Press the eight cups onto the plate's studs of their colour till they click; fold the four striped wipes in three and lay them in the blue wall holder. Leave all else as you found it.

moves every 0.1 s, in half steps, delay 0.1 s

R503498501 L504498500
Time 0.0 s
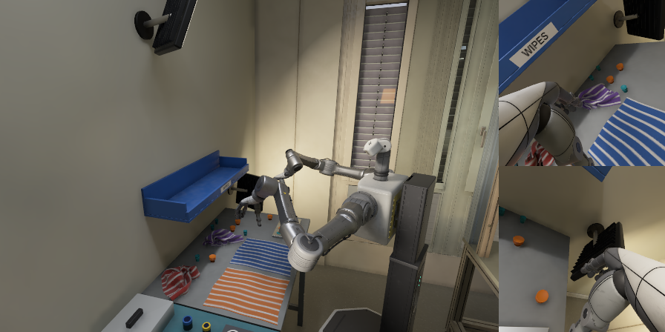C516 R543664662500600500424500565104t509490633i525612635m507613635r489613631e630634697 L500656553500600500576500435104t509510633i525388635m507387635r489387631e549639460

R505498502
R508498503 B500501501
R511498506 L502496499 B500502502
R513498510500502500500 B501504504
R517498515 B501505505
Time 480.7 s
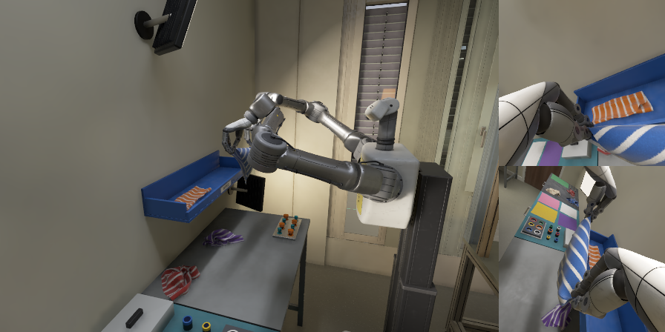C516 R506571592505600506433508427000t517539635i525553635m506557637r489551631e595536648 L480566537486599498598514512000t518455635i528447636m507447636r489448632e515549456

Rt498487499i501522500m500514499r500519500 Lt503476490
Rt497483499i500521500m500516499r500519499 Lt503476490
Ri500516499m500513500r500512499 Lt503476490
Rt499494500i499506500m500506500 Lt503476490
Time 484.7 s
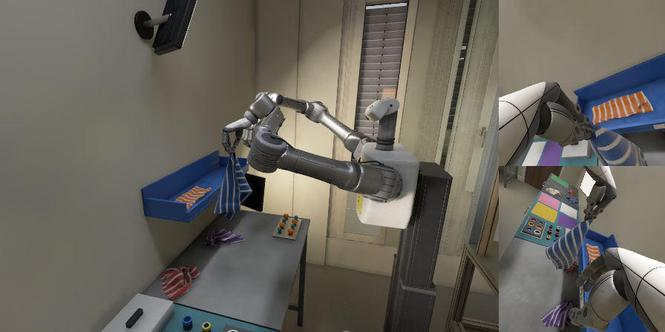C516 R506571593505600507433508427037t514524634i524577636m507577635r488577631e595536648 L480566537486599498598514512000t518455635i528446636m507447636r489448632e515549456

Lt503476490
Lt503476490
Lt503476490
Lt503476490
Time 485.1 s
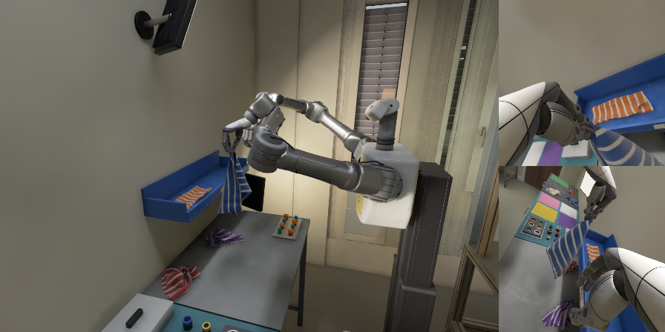C516 R506571593505600507433508427037t514524634i524577636m507577635r488577631e595536648 L480566537486599498598514512000t518455635i528446636m507447636r489448632e515549456

Lt503476490
Lt503476490
Lt503476490
Lt503476490
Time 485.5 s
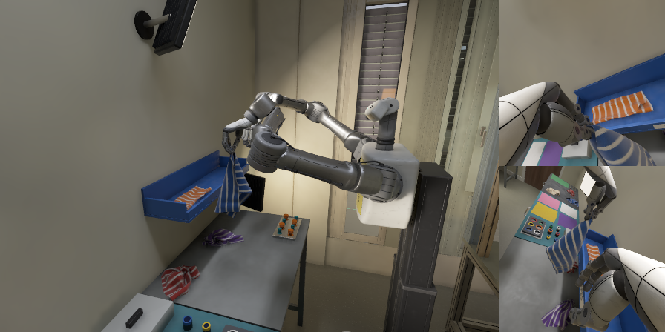C516 R506571593505600507433508427037t514524634i524577636m507577635r488577631e595536648 L480566537486599498598514512000t518455635i528446636m507447636r489448632e515549456

Lt503476490
Lt503476490
Lt503476490
Lt503476490
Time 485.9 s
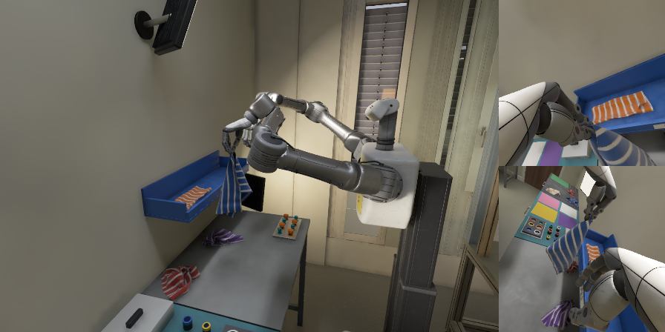C516 R506571593505600507433508427037t514524634i524577636m507577635r488577631e595536648 L480566537486599498598514512000t518455635i528446636m507447636r489448632e515549456

Lt503476490
Lt503476490
Lt503476490
Lt503476490
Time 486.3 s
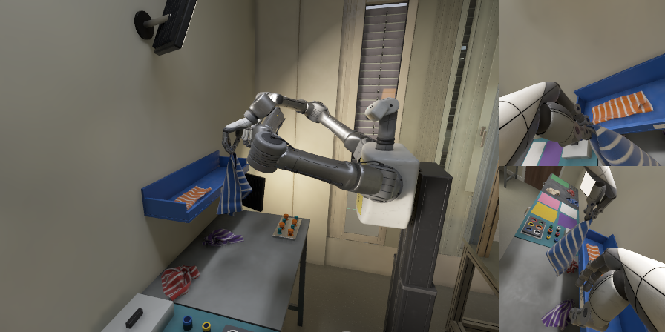C516 R506571593505600507433508427037t514524634i524577636m507577635r488577631e595536648 L480566537486599498598514512000t518455635i528446636m507447636r489448632e515549456

Lt503476490
Lt503476490
Lt503476490
Lt503476490
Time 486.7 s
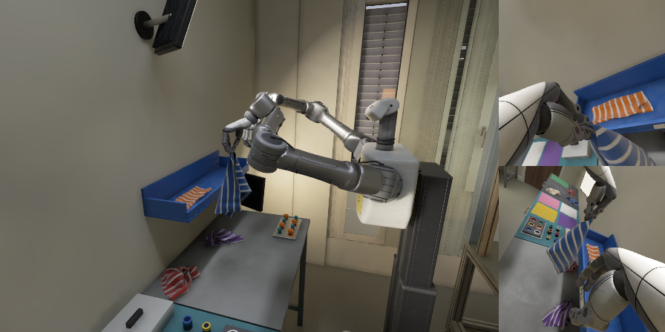C516 R506571593505600507433508427037t514524634i524577636m507577635r488577631e595536648 L480566537486599498598514512000t518455635i528446636m507447636r489448632e515549456

Lt503476490
Lt503476490
Lt503476490
Lt503476490
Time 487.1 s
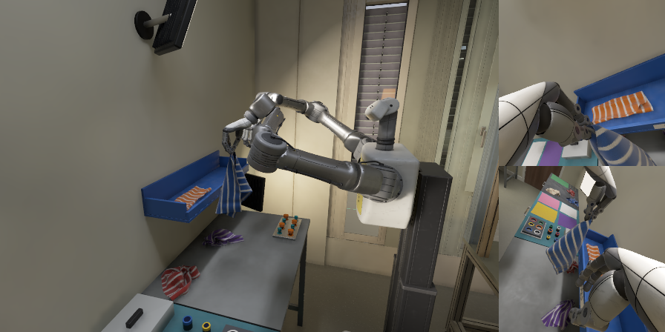C516 R506571593505600507433508427037t514524634i524577636m507577635r488577631e595536648 L480566537486599498598514512000t518455635i528446636m507447636r489448632e515549456

Lt503476490
Lt503476490
Lt503476490
Lt503476490
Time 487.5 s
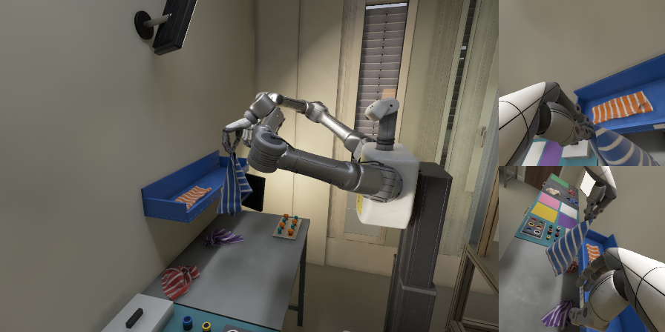C516 R506571593505600507433508427037t514524634i524577636m507577635r488577631e595536648 L480566537486599498598514512000t518455635i528446636m507447636r489448632e515549456

Lt503476490
Lt503476490
Lt503476490
Lt503476490
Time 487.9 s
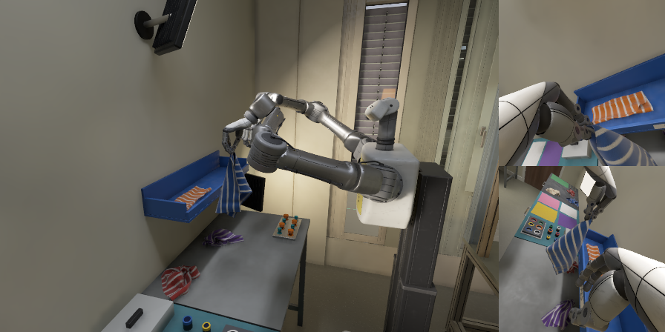C516 R506571593505600507433508427037t514524634i524577636m507577635r488577631e595536648 L480566537486599498598514512000t518455635i528446636m507447636r489448632e515549456

Lt503476490
Lt503476490
Lt503476490
Lt503476490
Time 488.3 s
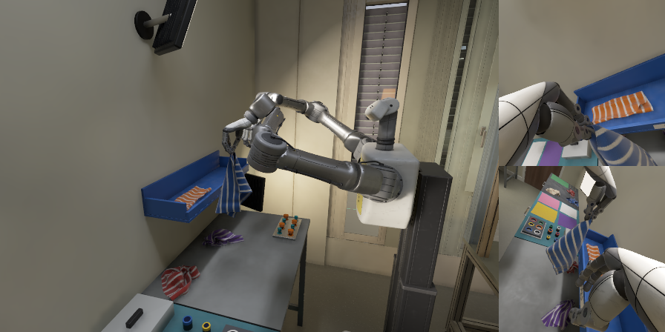C516 R506571593505600507433508427037t514524634i524577636m507577635r488577631e595536648 L480566537486599498598514512000t518455635i528446636m507447636r489448632e515549456

Lt503476490
Lt503476490
Lt503476490
Lt503476490
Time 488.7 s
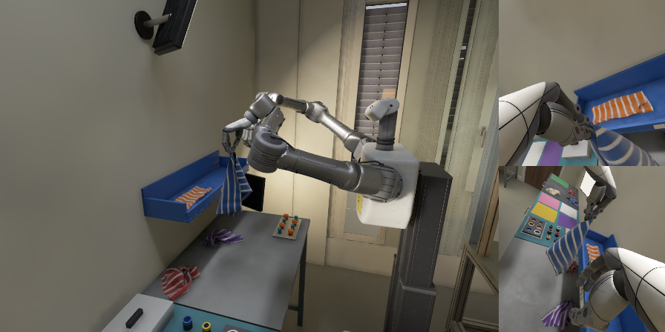C516 R506571593505600507433508427037t514524634i524577636m507577635r488577631e595536648 L480566537486599498598514512000t518455635i528446636m507447636r489448632e515549456

Lt503476490
Lt503476490
Lt503476490
Lt503476490
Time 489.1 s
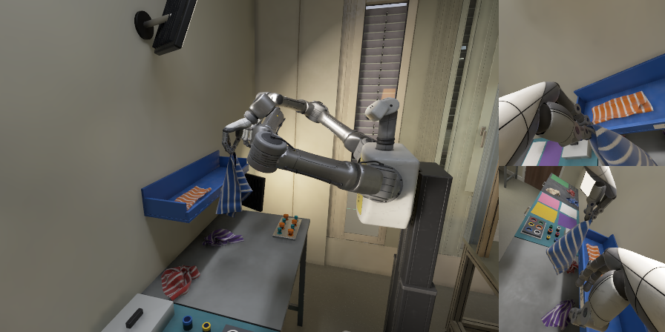C516 R506571593505600507433508427037t514524634i524577636m507577635r488577631e595536648 L480566537486599498598514512000t518455635i528446636m507447636r489448632e515549456

Lt503476490
Lt503476490
Lt503476490
Re484522503 Lt503476490
Re473550509 Lt503476490
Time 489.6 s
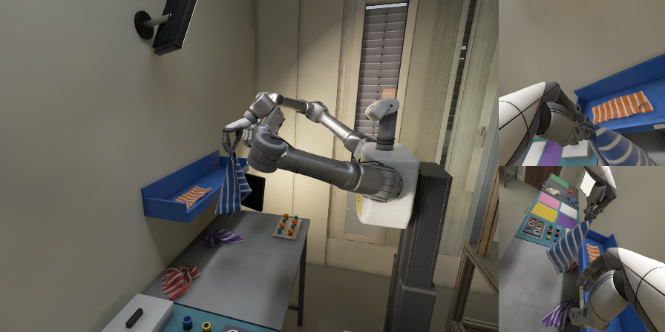C516 R506571593505600507433508427037t514524634i524577636m507577635r488577631e595536648 L480566537486599498598514512000t518455635i528446636m507447636r489448632e515549456

Re463572510 Lt503476490
Re460578505 Lt503476490
Re458578499 Lt503476490
Re453578492 Lt503476490
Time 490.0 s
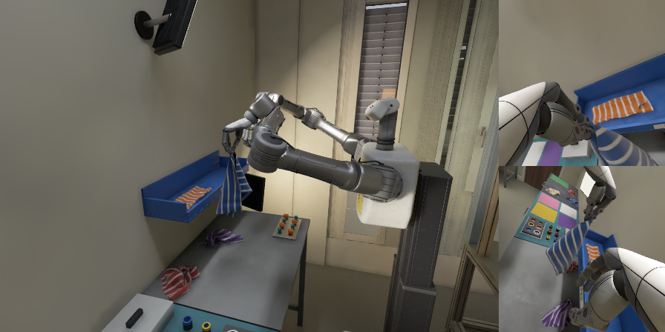C516 R506571593505600506433508427036t514524634i524577636m507577635r488577631e590548651 L480566537486599498598514512000t518455635i528446636m507447636r489448632e515549456

Re451582487 Lt503476490
Re451580480 Lt503476490
Re448578471 Lt503476490
Re448576463 Lt503476490
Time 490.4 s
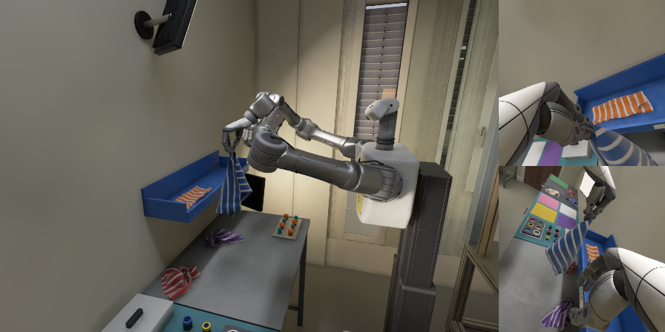C516 R506571593505600506432508427036t514524634i524577636m507577635r488577631e581565649 L480566537486599498598514512000t518455635i528447636m507447636r489448632e515549456

Re444574453 Lt503476490
R503500497499502498500t500498500i500503500m500503500r500503500e452562457 L502496499500498500500t503476490
R506502498496506499500t499496500i500504500m500504500r500505500e484534484 L502496499501494497500t503476490e503492508
R509504503490512501500m500504500r500504500e516510518 L504496501503490495500t503476490e505482509
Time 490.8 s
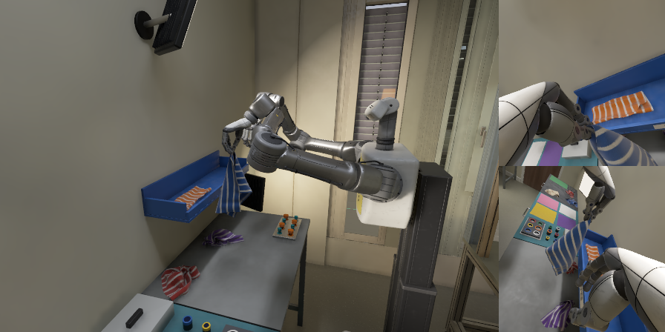C516 R506571593505600505432507427037t514524634i524577636m507578635r488578631e572579642 L480566537486599498598514512000t518455635i528446636m507447636r489448632e515549456

R514506510485520505500e538508538 L505494503503486495500t503476490e508470510
R515512514479524507500e540526537 L506492504503482495500t503475490e511466513
R513514515477526506500 L504492505503480495500t503476490e512464517
R513514513477526506500 L501494504504480494500t503476490e514464516
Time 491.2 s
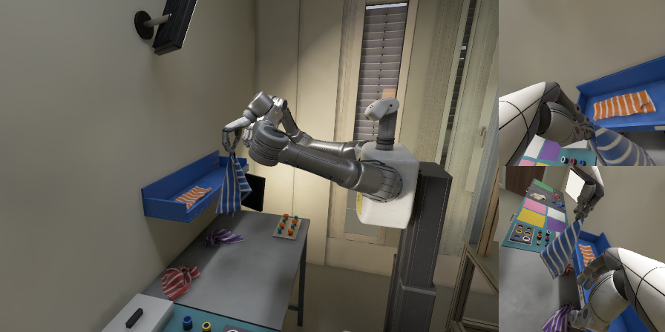C516 R507573594502600494423498436044t514520634i525581636m507581635r488582631e578583648 L480566537490599499597510522000t518455635i528446636m507447636r489448632e517543458

R512514511477526506500 L499494503504482494500t503476490e515464518
R511514509477526506500 L500494500504482494500t503476490e515466518
R514512510477526506500 L502492499504480494500t503476490e515466520
R515512512477526508500 L503492501504480492500t503476490e517466520
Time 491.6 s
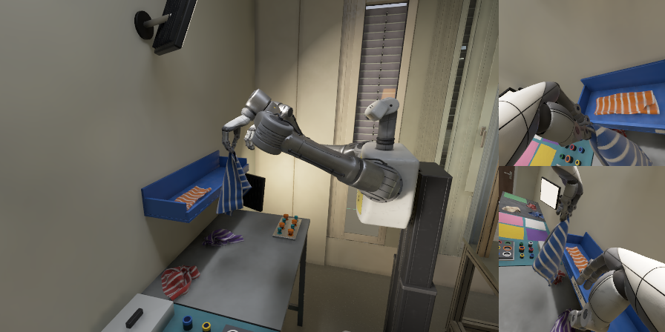C516 R509576596496597478413485453045t514520634i525581636m507582635r488582631e586592653 L480565539495600500593505535000t518455635i528446636m507447636r489448632e520535460

R516514511477526506500 L503492501504482492500t503475490e518468522
R514514510477526506500 L503494501504482494500t503475490e518468522
R513514508477526506500 L502494499504480494500t503475490e516470524
R513514508477526506500 L500494500504480494500t503476490e517470526
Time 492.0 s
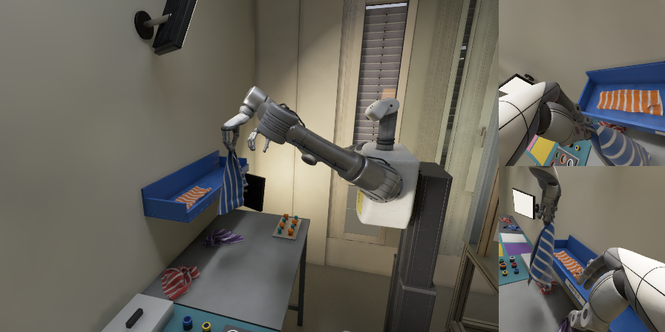C516 R511579599486592463407475474045t514520634i525581636m507582635r488582631e594602657 L480564539499600503588499548000t518455635i528446636m507447636r489448632e524528464

R513516508477524506500 L500494500504480494500t503476490e518472528
R513514508479524507500 L502492499503480495500t503476490e520474527
R515516508479526507500 L502492499503482495500t503476490e518474528
R515516506478528505500 L503494501504482494500t503475490e518476530
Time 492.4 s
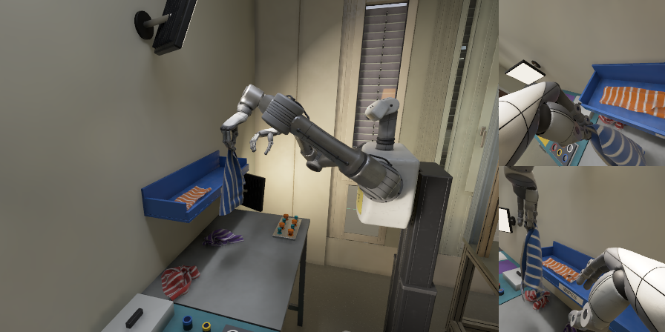C516 R513582601474584452405468496045t514520634i524581636m507582635r488582631e602613658 L480563540503600506580494560000t518455635i528446636m507447636r489448632e528521468

R510514499479528507500 L502494499504480492500t503475490e518478530
R508512493482528508500e500564468 L502494499504480492500t503475490e519480532
R508510487484530508500e491562461 L502492499504482494500t503476490e520480534
R507512483485530507500 L503494501505482496500t503476490e520482534
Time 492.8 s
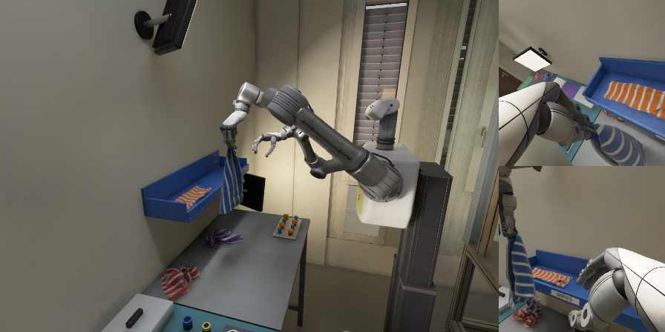C516 R515584602459575447409465520045t514520634i524581636m507582635r488582631e606624654 L480562541508599509570488570000t518455635i528446636m507447636r489448632e533516473

R506512481488530508500 L503492503505480496500t503476490e518486534
R506510481486530509500 L504494507505480496500t503476490e509496533
R506510481486530509500 L508492510505480496500t503476490
R506510481486530509500 L508496510506482498500t503476490
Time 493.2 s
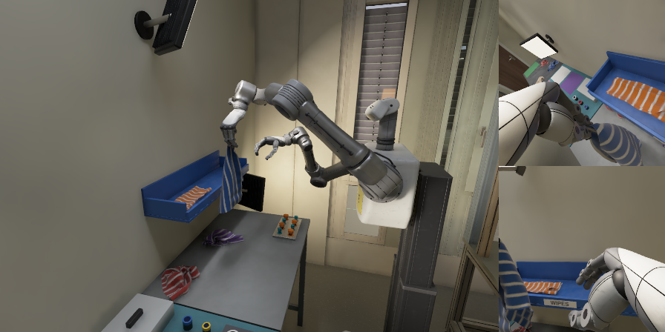C516 R515586599444566450418463544045t514520634i524581636m507582635r488582631e604635647 L480561543509599514559484579000t518455635i528446636m507447636r489448632e537512478

R506512479486530509500 L506494513508482497500t503476490
R506512479486530509500 L509494514508482497500t503476490e510498530
R506510479485530507500 L509494514508480497500t503476490e516492535
R504510482485530507500 L511492515508480499500t503476490e513496532
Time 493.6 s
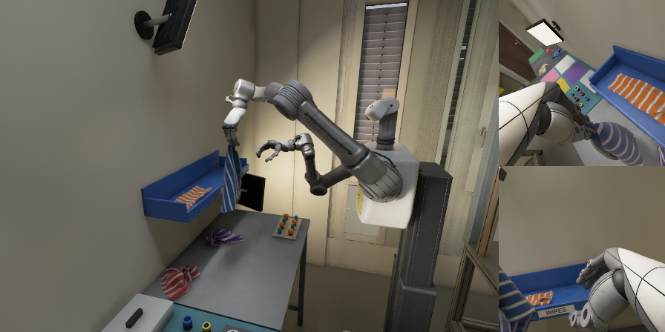C516 R516588596429556457432464564045t514520634i524581636m507582635r488582631e601644637 L481560546509598519548479585000t518454635i528446636m507447636r489448632e538512483

R504510480486530509500 L511494515508480497500t503476490e503504528
R503512478486530509500 L509496514508482497500t503476490
R503510478485530507500 L506494513508482497500t503476490
R503512478485530507500 L506494513508480497500t503476490
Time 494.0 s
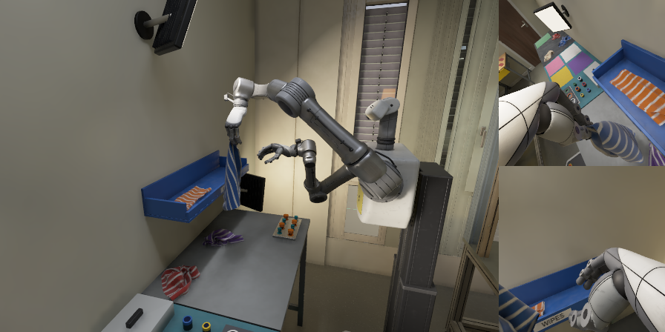C516 R516590594418547468451468581045t514520634i524581636m507582635r488582631e597650625 L483559551507596526535473590000t518454635i528446636m507448636r489448632e540511487

R503510478485530507500 L509494514508480497500t503476490
R504510480485530507500 L511494515508482497500t503476490
R502510480484530508500e479518431 L512494517508482497500t503476490
R501512478484530508500e481518430 L509494516508480497500t503476490
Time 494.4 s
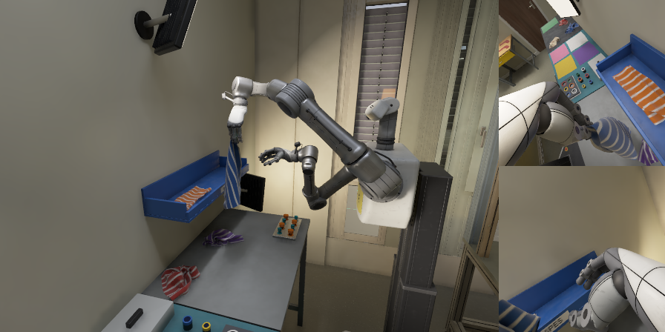C516 R517592591410539482471476593045t514520634i524581636m507582635r488582631e592655612 L484558554505595532522468592000t518454635i528446636m507448636r489448632e540511491

R501512478486530509500e484514432 L509496516508480497500t503476490
R501510478486530509500e485514429 L509496516508482497500t503476490
R501510478484530508500e486510431 L511494515508482497500t503476490
R504508480484528508500 L511494515508482497500t503476490
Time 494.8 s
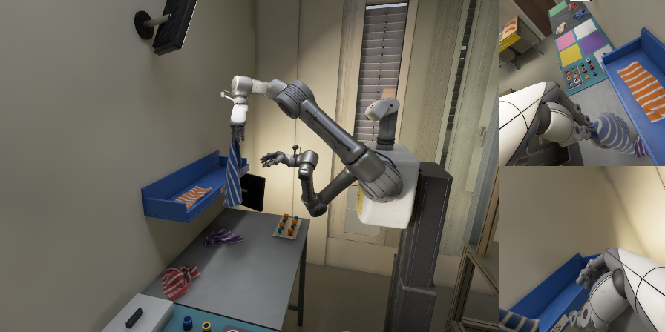C516 R517594588405532498493486599045t514520634i524581636m507582635r488582631e589658598 L485557559502593537508463592000t518454635i528446636m507448636r489448632e541512495

R504506482485526507500 L511494513506482498500t503476490
R503506484489522506500 L508496512506484498500t503476490
R500506487491516505500 L507496508504490499500t503476490
R499504492495510504500 L506496504502494499500t503476490
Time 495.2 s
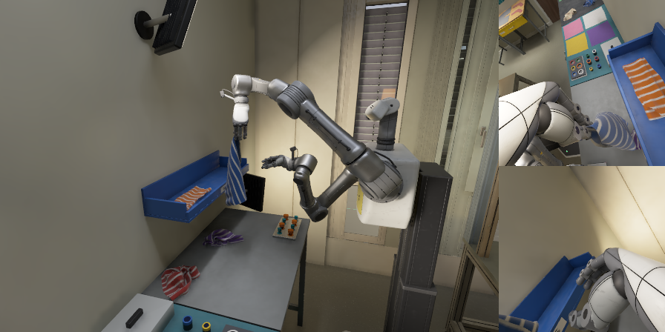C516 R518596586405527513513497599045t514520634i524581636m507582635r488582631e586659587 L487556562498591541496459591000t518454635i528446636m507448636r489448632e542513497

R503500495496506501500 Lt503476490
R504498499 L504498501t503476490
R502498499500500500500 Lt503476490
R502498499 Lt503476490
